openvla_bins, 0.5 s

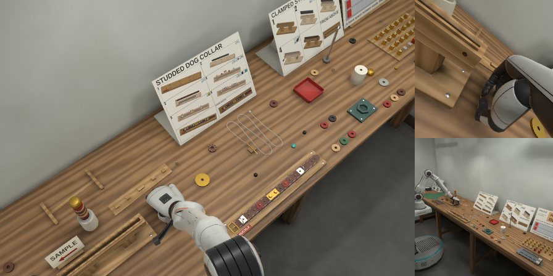R -169 281 1434, -4 49 87, -64 -69 35, 0, tips 24 51 154, 26 79 156, 9 62 99, -14 57 88, -30 57 79. Base. Camera 1361, 0 -53 -85

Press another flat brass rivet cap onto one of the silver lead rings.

129 109 101 128 128 128 0 128 129 127 128 127 129 128 128 125 127 129 125 127 129 125 128 128 128
